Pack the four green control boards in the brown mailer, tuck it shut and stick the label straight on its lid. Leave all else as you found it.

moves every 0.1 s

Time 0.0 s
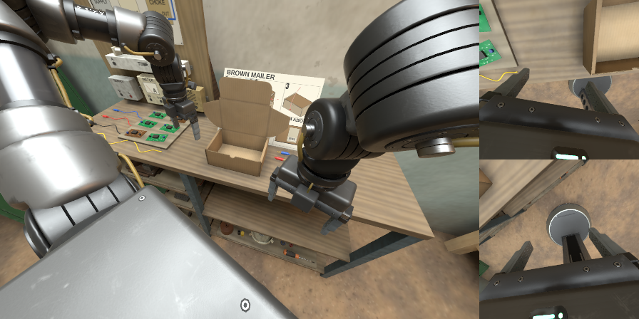C546 R532583289500600500579500438110e587497264 L452591373500600500579500438110e404502338

hold
R500499500 L500498500
R500495500e500495500 L500495500e500495500
R500490500e500490500 L500490500e500490500
R500485499e500484500 L500485500e500485501
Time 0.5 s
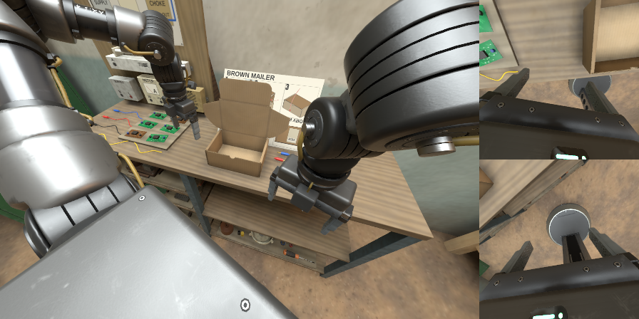C546 R532582289500600500579500438110e587496264 L452591373500600500579500439110e404501338

R500481499e500480500 L500480499e500481500
R500476500e500477499 L500476499e500477499
R500471500e500474497 L500471500e500474498
R501471500e500474498 L500472500e500474498
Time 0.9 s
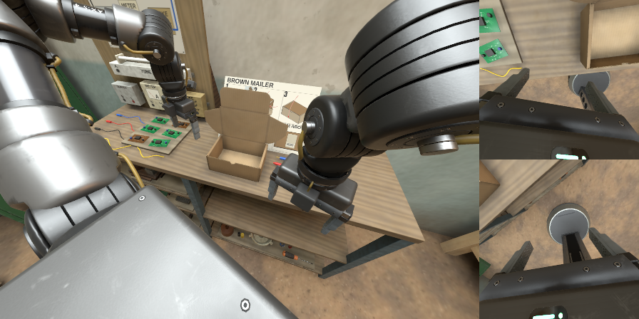C546 R532582289500600500579500438110e587495263 L452590373500600500579500439110e404500337

R501474500e500476499 L501474500e500475500
R500478500e500478501 L501478499e500477501
R500478500e500478501 L500478500e500477500
R500477500e500477500 L500477500e500477500
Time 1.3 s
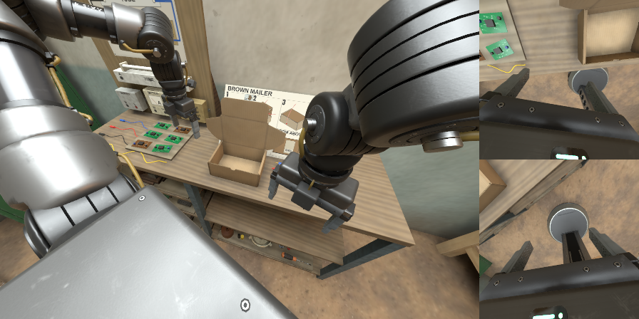C546 R532581289500600500579500438110e587496263 L452590373500600500579500439110e404501337

R500477499e500477500 L500477500e500477500
R500477499e500476500 L500476499e500477500
R500476499e500476500 L500476499e500477500
R500477500e500477500 L500477500e500477500
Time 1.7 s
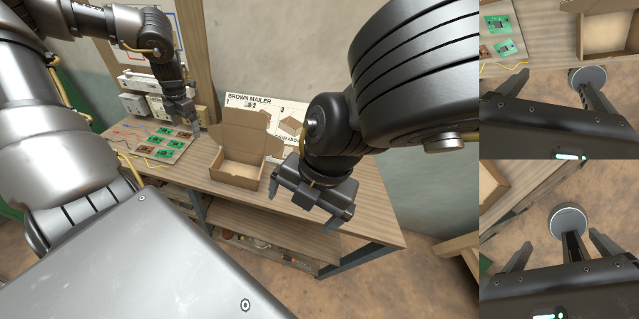C546 R532581289500600500579500438110e587496263 L452589373500600500579500439110e404501337

R500478500e500478500 L500478500e500478500
R500478500e500478500 L500477500e500478500
R500477500e500477500 L500477500e500477500
R500477500e500477500 L501477500e500477500
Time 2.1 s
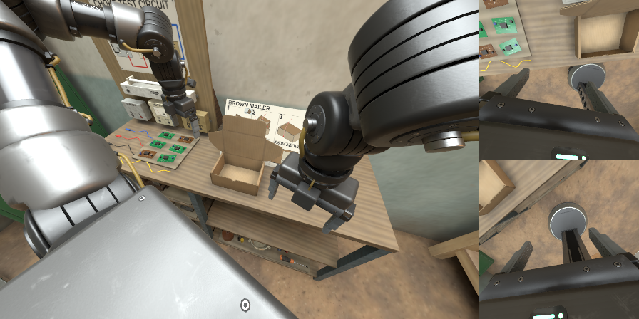C546 R532581289500600500579500438110e587495263 L452589373500600500579500439110e404501337

R500478500e500478501 L500479499e500478501
R500477500e500477500 L500477500e500477500
R500477500e500477500 L500476500e500477500
R501478499e500478500 L500477500e500477500
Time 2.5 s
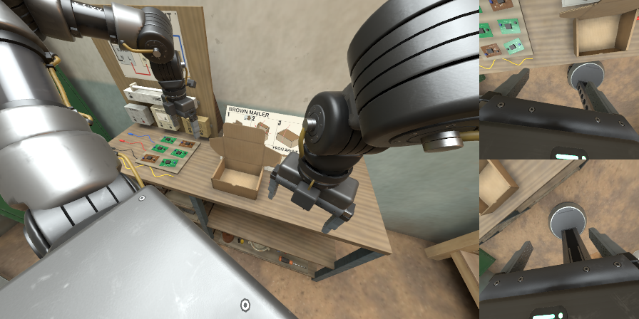C546 R532581289500600500579500438110e587495263 L452589373500600500579500439110e404501337

R501478499e501478500 L500478499e500478500
R500477500e500477500 L500477499e500477500
R500477500e500477500 L501477500e500477500
R500477500e500477500 L500477500e500477500
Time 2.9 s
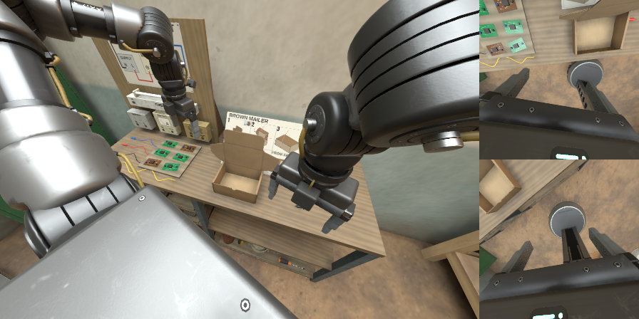C546 R532581289500600500579500438110e587496263 L452589373500600500579500439110e404501337

R500479499e500479501 L500480500e500479501
R500483500e500481503 L500483500e500481502
R500489500e500486503 L500488500e500486502
R500494500e500492502 L500493500e500492501
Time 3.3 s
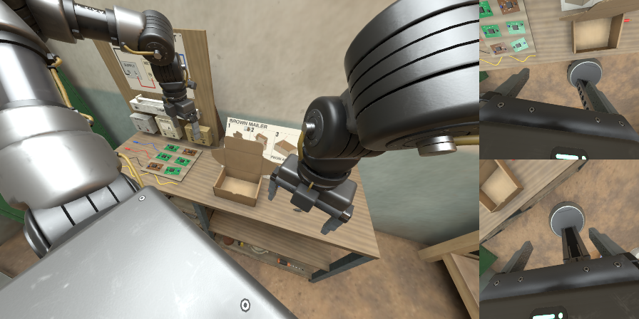C546 R532582290500600500579500438110e587497264 L452591373500600500579500438110e404502338

hold
hold
hold
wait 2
B500500504
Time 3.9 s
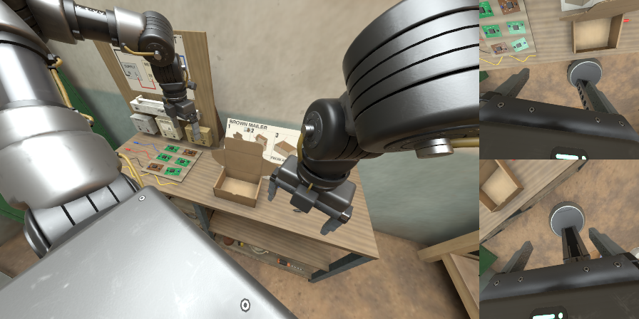C546 R532583289500600500579500438110e587497264 L452591373500600500579500439110e404502338

B500500511
B500500519
B500500526
L498500499 B500500533
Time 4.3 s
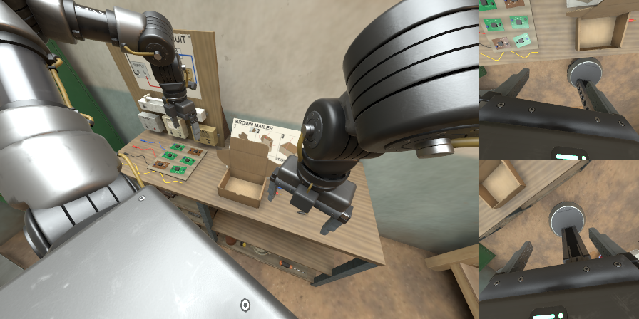C546 R532583289500600500579500438110e586497265 L452591373500600500579500439110e403502337

B500500541
B500500547
B500500553
L499499500 B500500558
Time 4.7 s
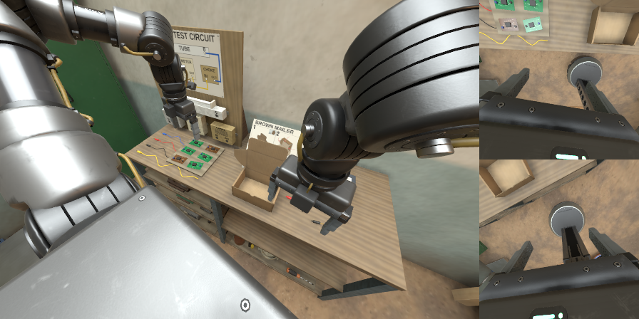C546 R532583289500600500579500438110e586497266 L452591373500600500579500439110e402502336

B500500564
R499499500 B500500569
L499500499 B500500573
L499500499 B500500577
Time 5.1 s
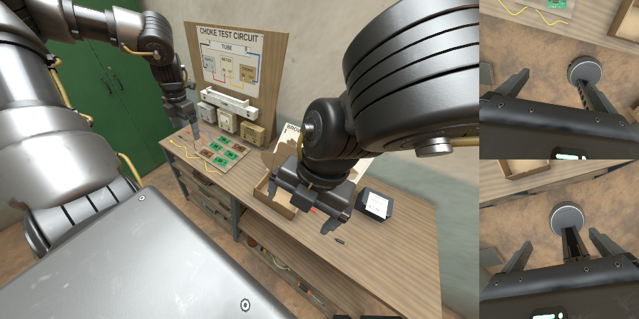C546 R532583289500600500579500438110e585497266 L451591373500600500579500439110e401502335

B500500580
B500500582
L500499499 B500500585
B500500586
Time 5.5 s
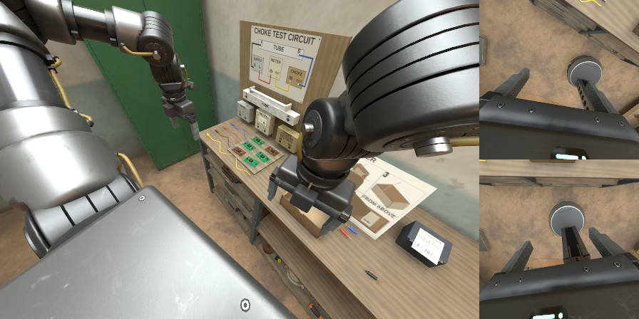C546 R532583289500600500579500438110e586497264 L451591373500600500579500439110e404502337

B500500586
B500500587
B500500586
B500500584
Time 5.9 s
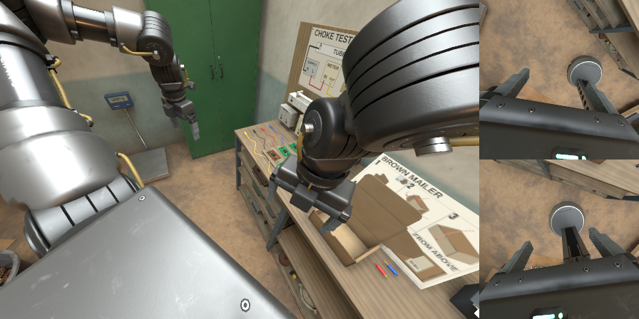C546 R532583289500600500579500438110e587497264 L451591373500600500579500439110e404502337

B500500582
B500500579
B500500576
B500500572
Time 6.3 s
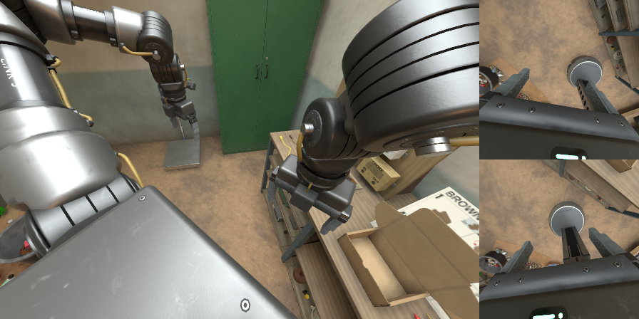C546 R532583289500600500579500438110e587497264 L451591373500600500579500439110e404502337

B500500567
B500500563
B500500557
B500500552
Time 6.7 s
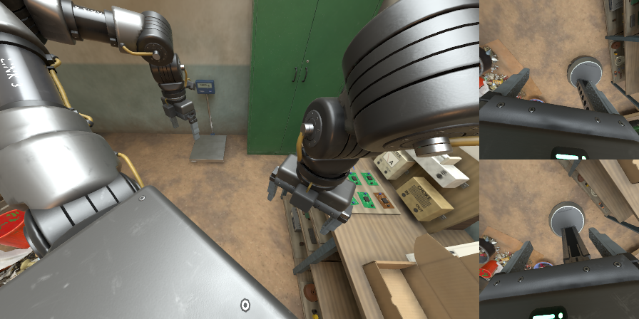C546 R532582289500600500579500438110e587497264 L451591373500600500579500439110e404502337

L502500500 B500500545
B500500538
B500500531
B500500524
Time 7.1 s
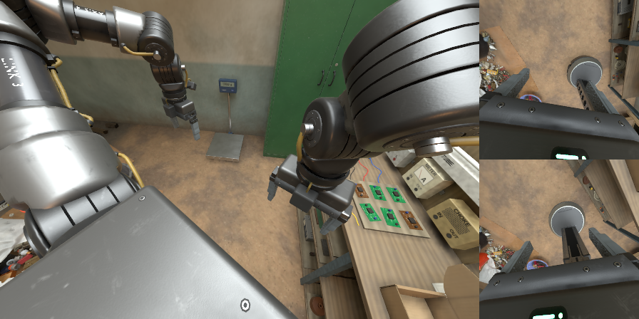C546 R532582289500600500579500438110e587497264 L452591373500600500579500438110e404502338

R502500499 B500500517
L502499500 B500500510
B503500503
B514500500
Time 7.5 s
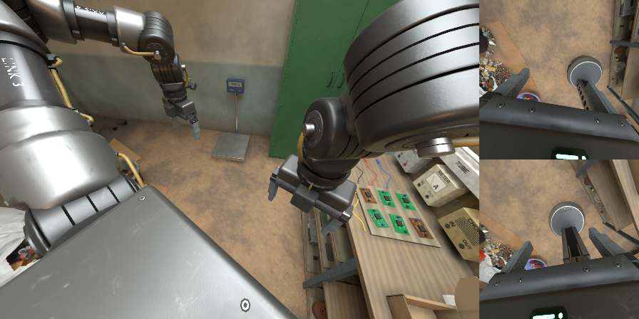C546 R532582289500600500579500438110e587497264 L452591373500600500579500438110e405502338

B529500500
B543500501
B552500501
B555500501
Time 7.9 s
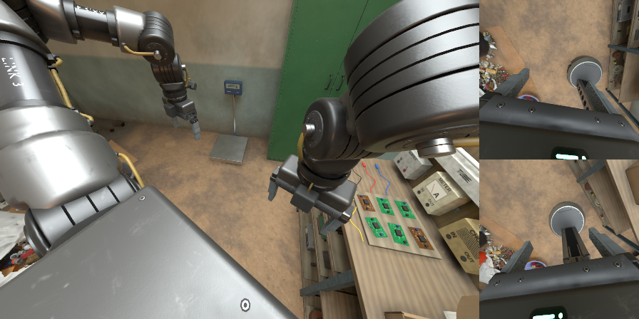C546 R532582289500600500579500438110e587497264 L452591373500600500579500438110e405502338

B553500501
B543500501
B528500501
B513500500
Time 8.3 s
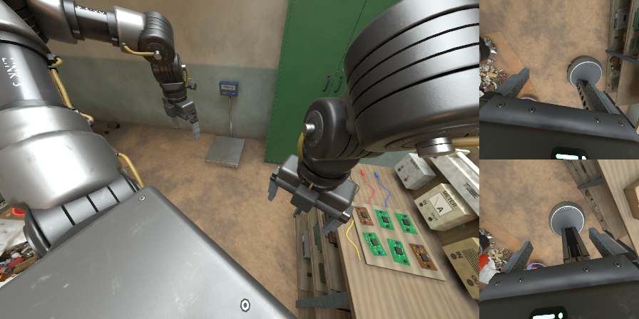C546 R532583289500600499579500438110e586496263 L451591373499600500579500439110e404501337

B502500496
B499500489
B499500479
L503500501 B500500470
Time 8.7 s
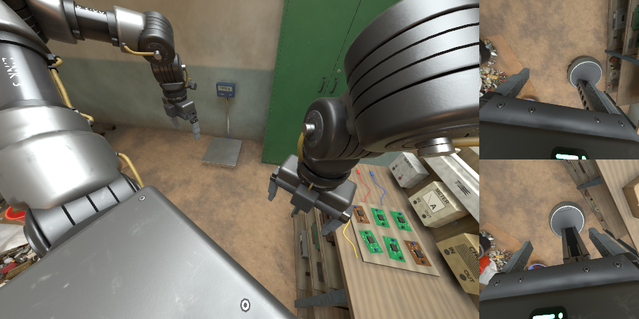C546 R532582290500600500579500438110e588497265 L452591373500600500579500438110e406502339

B500500462
B500500455
R501500498 L501499499 B500500449
B500500442
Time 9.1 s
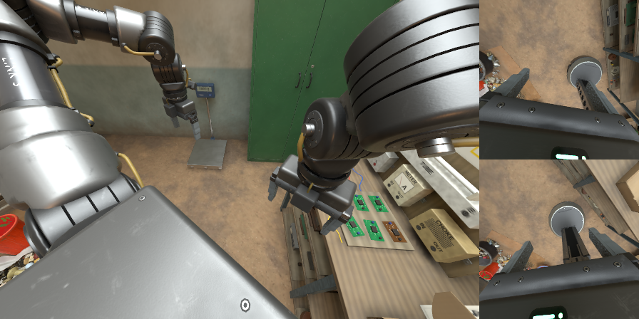C546 R532583289500600500579500438110e587497263 L452591373500600500579500439110e404502337

L501499498 B500500436
R501500500 B500500429
B500500424
B500500422
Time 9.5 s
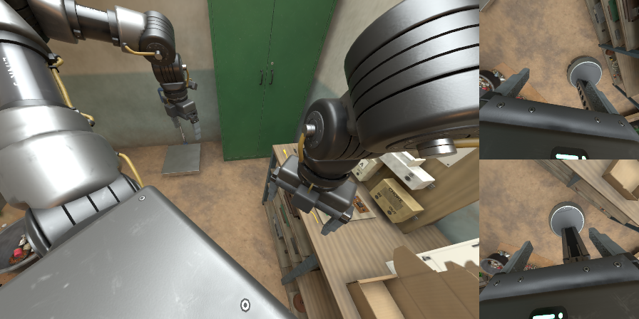C546 R532583289500600500579500438110e587497263 L452591373500600500579500438110e405502338

B500500420
R500499498 B500500417
R500499498 L500499499 B500500415
B500500415
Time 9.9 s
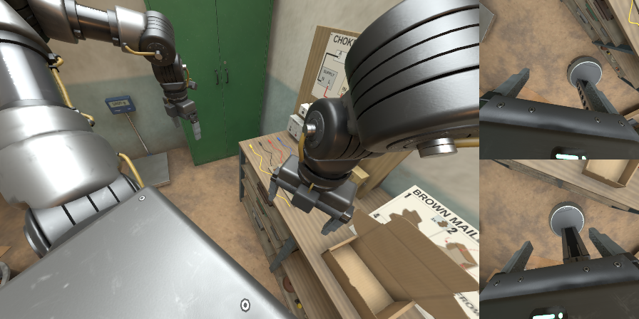C546 R532583289500600500579500438110e587497264 L452591373500600500579500439110e405501338

B500500415
B500500416
B500500418
B500500422
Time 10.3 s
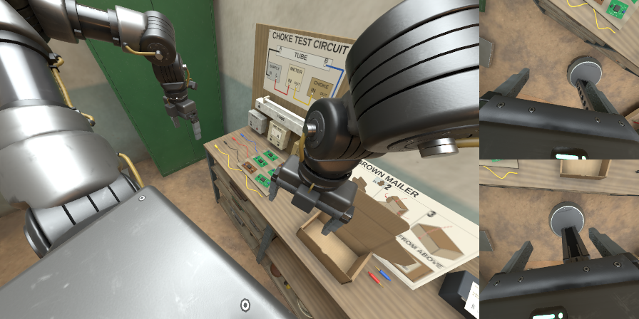C546 R532583289500600500579500438110e587497263 L452591373500600500579500439110e405501338

B500500426
B500500430
L499500499 B500500435
B500500442
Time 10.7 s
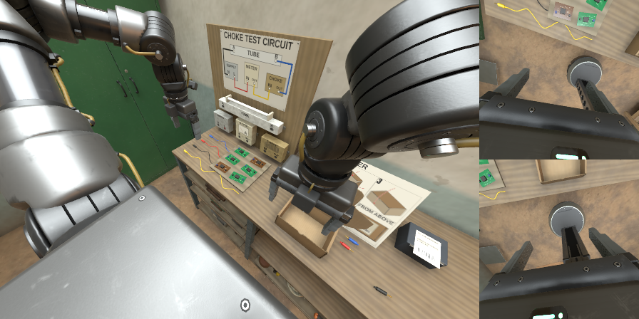C546 R532583289500600500579500438110e587497264 L452591373500600500579500438110e405501338

B500500449
B500500455
B500500463
R499500500 L499500500 B500500472
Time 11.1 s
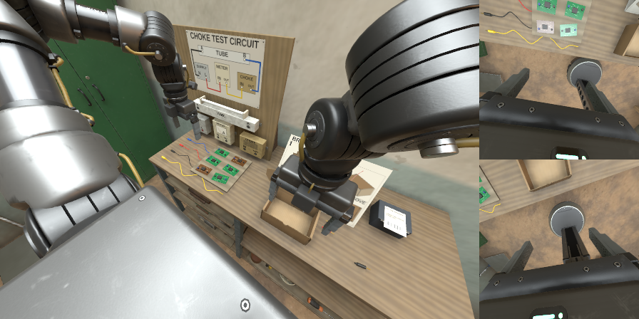C546 R532583289500600500579500438110e587497264 L452591373500600500579500439110e405501338

L498500500 B500500480
B500500488
R498500500 L498500499
hold
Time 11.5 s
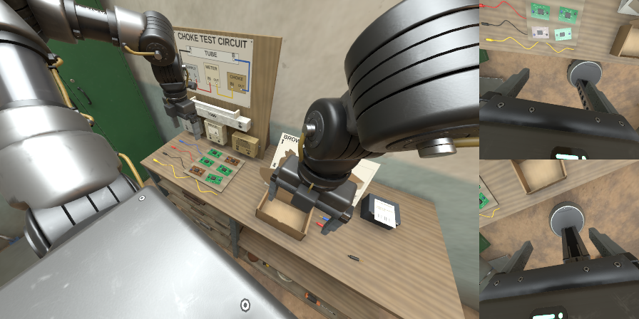C546 R532583289500600500579500438110e587497264 L452591373500600500579500439110e404502338

hold
hold
hold
hold
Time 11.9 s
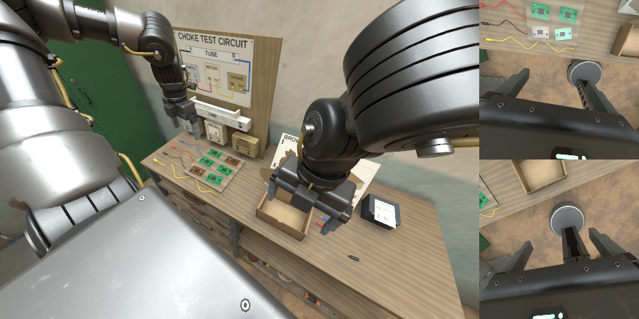C546 R532583289500600500579500438110e587497264 L452591373500600500579500439110e404502338

R500500500500501500500
R500500501500503501500
R500500502500507503500
R500499505500511505500
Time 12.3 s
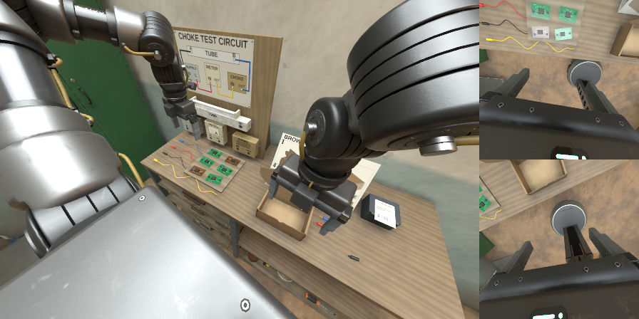C546 R532583290498600500575502434110e588497264 L452591373500600500579500439110e405502338

R500499507500515506500
R501499508500520507500
R501500510499524509500
R502500512498528511500
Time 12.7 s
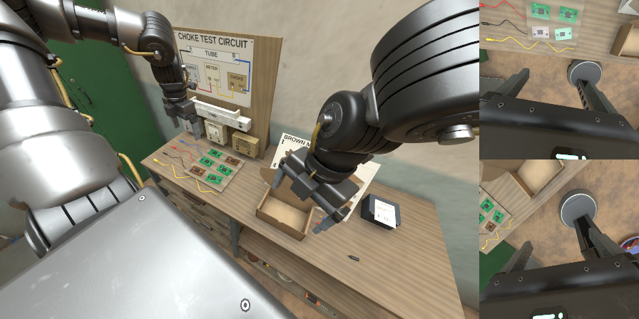C546 R532582294487599501553508415110e594501264 L452591373500600500579500439110e404502338

R504500514496532512500
R507500516495536513500
R509502518493540514500
R512503518491543514500
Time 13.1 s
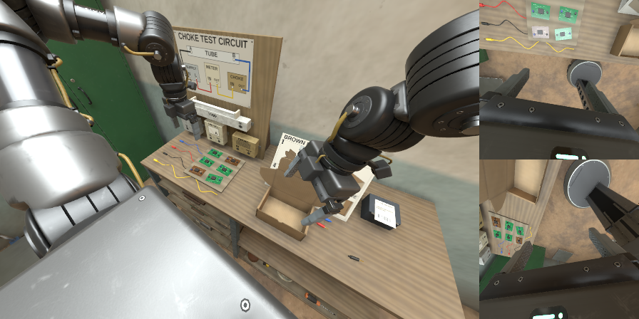C546 R534583300471596504504505400110e605511263 L452591373500600500579500439110e404502338

R515505519489546515500
R518506520487547516500
R522509520484550517500
R527512520482551518500
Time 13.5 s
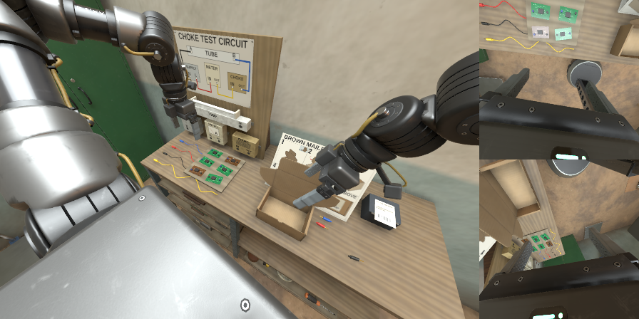C546 R542586308455589510443481420110e618524259 L452591373500600500579500439110e404502338

R530516519480552518500
R534519517477553519500
R537523515475553519500
R539526512474552519500
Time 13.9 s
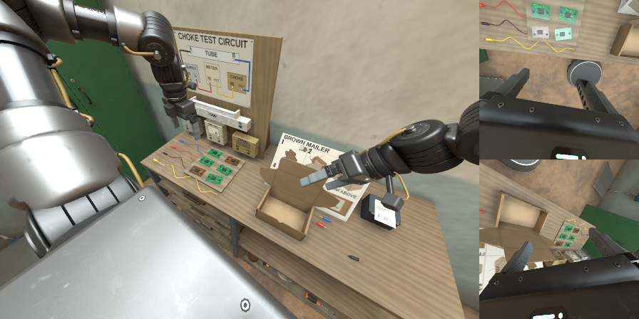C546 R554592314445581519417450475110e630541252 L452591373500600500579500439110e404502338

R541530509473551519500
R542532506473550519500
R544535502472549518500
R544537498472548518500
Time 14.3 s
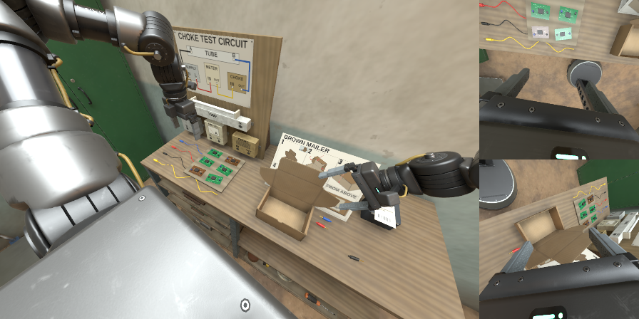C546 R570605317441576529442436550110e638558241 L452591373500600500579500439110e404502338

R543538494473545517500
R541539491474543517500
R539538489476541516500
R537536486477538514500
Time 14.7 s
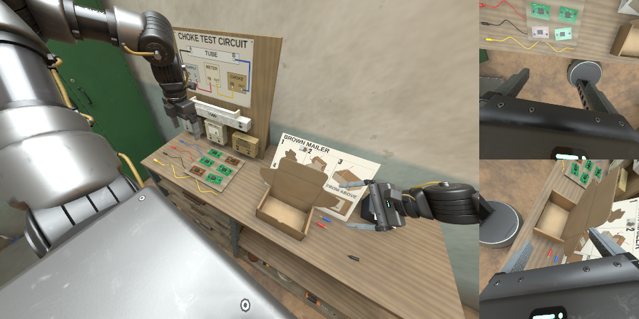C546 R588622313444574538505458591110e642571229 L452591373500600500579500439110e404502338

R534534485479534513500
R531531484481530512500
R526529484483527510500
R523525485485524509500
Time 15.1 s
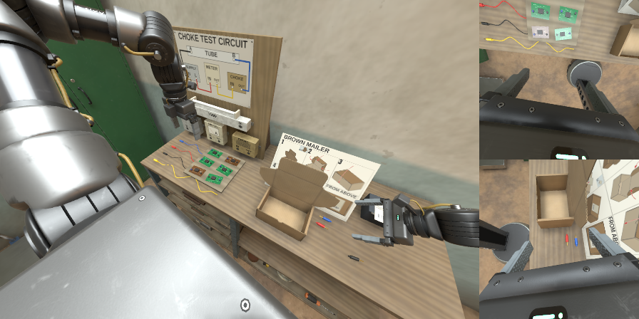C546 R600633307448575541547485587110e643578219 L452591373500600500579500439110e404502338

R519521486488520507500
R515516488491516506500
R511511491494511504500
R507507495496506502500
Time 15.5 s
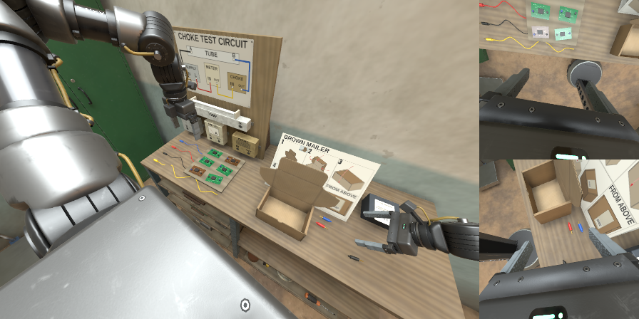C546 R605639303451576542564499577110e644582213 L452591373500600500579500439110e404502338

R503504498498503501500
R501501500499501500500
R500500500
hold
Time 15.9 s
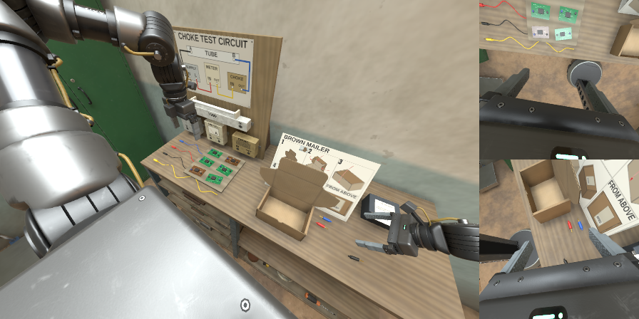C546 R606640302451577542565500576110e644582212 L452591373500600500579500439110e404502338

hold
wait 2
L499500500
L496501501500499500500
L492503503501497499500
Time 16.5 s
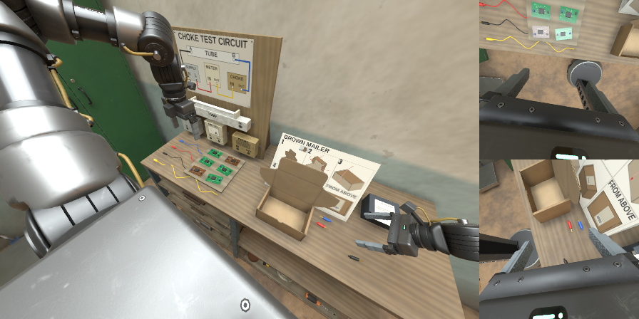C546 R606640302451577542565500576110e644582212 L451591373500600500579500439110e404502338

L488505505502494498500e487506495
L483507507502492497500e483509493
L479510507503491497500e480512491
L476514507503490496500e476517490
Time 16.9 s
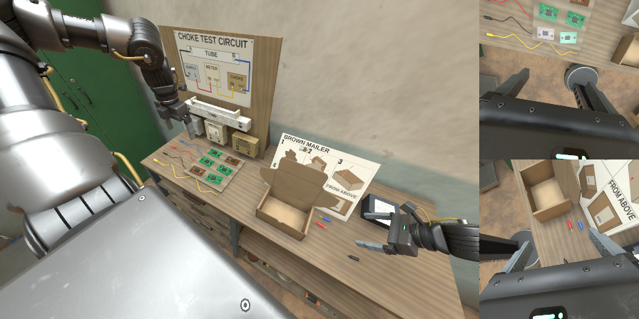C546 R606640302451577542565500576110e644582212 L444594376504600504585499448110e398505335

L475518507503488496500e474521490
L475522507502487495500e474525491
L476528506502487495500e474530492
L478533505502487495500e475534493
